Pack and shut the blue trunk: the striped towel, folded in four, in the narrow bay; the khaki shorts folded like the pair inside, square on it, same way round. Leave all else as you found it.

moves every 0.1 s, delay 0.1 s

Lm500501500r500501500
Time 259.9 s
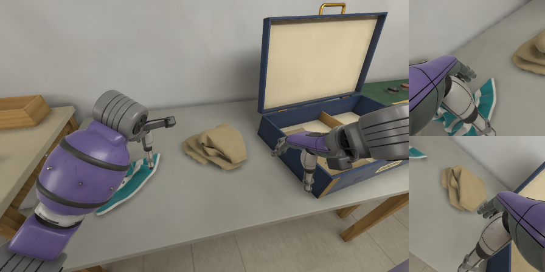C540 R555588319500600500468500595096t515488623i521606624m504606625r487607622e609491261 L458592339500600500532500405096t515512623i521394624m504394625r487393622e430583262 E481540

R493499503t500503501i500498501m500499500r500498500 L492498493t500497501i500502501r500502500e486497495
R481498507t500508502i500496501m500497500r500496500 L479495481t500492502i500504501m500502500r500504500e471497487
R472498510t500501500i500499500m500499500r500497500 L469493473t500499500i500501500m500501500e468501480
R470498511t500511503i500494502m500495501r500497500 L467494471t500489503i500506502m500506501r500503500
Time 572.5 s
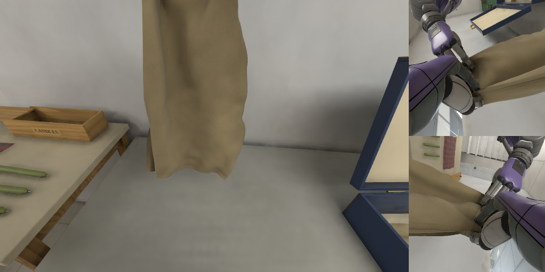C536 R507486339486540590401495487003t516542623i522559625m504560624r487555622e593509279 L478486339514540590401506513001t516459622i520443624m504442625r487446622e395507269 E500536

B499499500
B496495500
B493490500
B489486500
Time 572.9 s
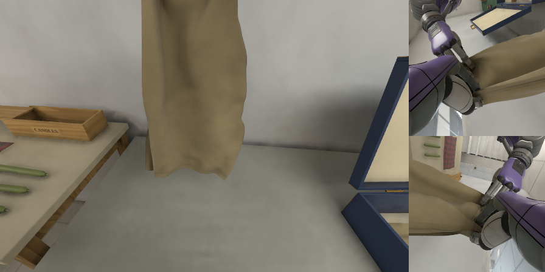C536 R507486339486540590401495487003t516542623i522559625m504560624r487555622e594509279 L478486339514540590401506513001t516459622i520443624m504442625r487446622e396507268 E500536

B485481500
L501499498 B482476500
B480473500
R502499499 B477470500
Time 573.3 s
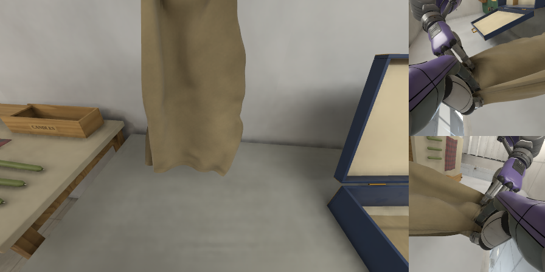C536 R507486339486540590401495487003t516542623i522559625m504560624r487555622e592509280 L478486339514540590401506513001t516459622i520443624m504442625r487446622e394507270 E500536

B476468500
B474466500
B473465500
B473464500
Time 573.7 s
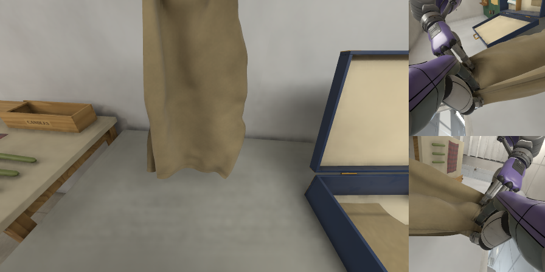C536 R507486339486540590401495487003t516542623i522559625m504560624r487555622e591509281 L478486339514540590401506513001t516459622i520443624m504442625r487446622e393507270 E500536

B473463500
B473464499
B473464499
B475466500
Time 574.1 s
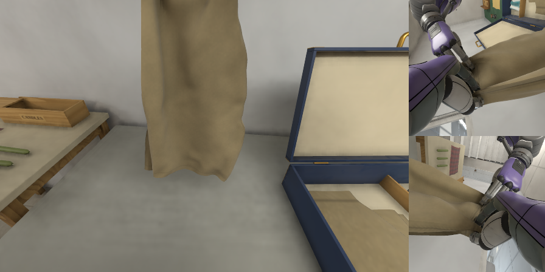C536 R507486339486540590401495487003t516542623i522559625m504560624r487555622e591509281 L478486339514540590401506513001t516459622i520443624m504442625r487446622e393507270 E500536

B477469500
B479472500
B482476500
B484480500
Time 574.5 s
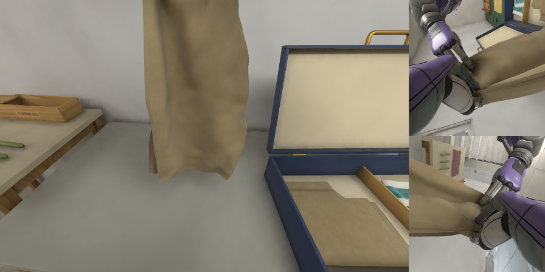C536 R507486339486540590401495487003t516542623i522559625m504560624r487555622e592509280 L478486339514540590401506513001t516459622i520443624m504442625r487446622e394507270 E500536

B487484500
B491488500
B495493500
B498497500
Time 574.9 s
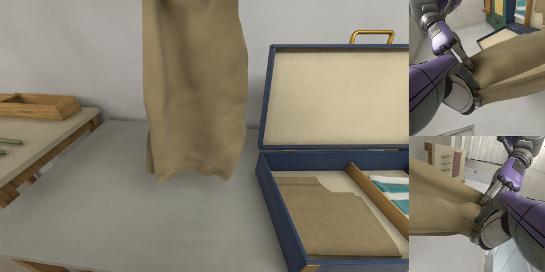C536 R507486339486540590401494487003t516542623i522559625m504560624r487555622e593509280 L478486339514540590401506513001t516459622i520443624m504442625r487446622e395507269 E500536

B500498500
B500495500
B500491500
B500487500
